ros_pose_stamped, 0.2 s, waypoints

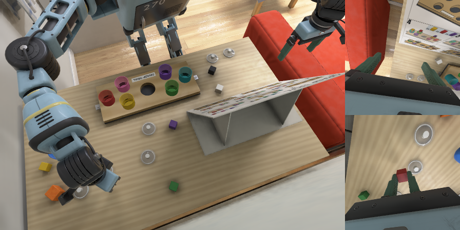R 615 -477 76, -1 -1 -100, -84 -54 1, 26. L 561 276 192, 0 -1 -100, -15 -99 1, 110. Base. Camera 784 -329 732, -37 19 -91, 48 88 -1
right_pose: {position: {x: 0.6153, y: -0.4769, z: 0.0760}, orientation: {x: 0.876, y: -0.481, z: -0.001, w: 0.004}}
right_gripper: {position: 0.0259}
left_pose: {position: {x: 0.5612, y: 0.2765, z: 0.1919}, orientation: {x: 0.997, y: -0.076, z: -0.002, w: 0.004}}
left_gripper: {position: 0.1100}
base: {forward: 0.0000, left: 0.0000, turn_left: 0.000}

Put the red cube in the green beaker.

right_pose: {position: {x: 0.5878, y: -0.4327, z: 0.0900}, orientation: {x: 0.910, y: -0.415, z: -0.004, w: 0.001}}
right_gripper: {position: 0.0004}
left_pose: {position: {x: 0.5613, y: 0.2766, z: 0.1927}, orientation: {x: 0.997, y: -0.076, z: -0.001, w: 0.004}}
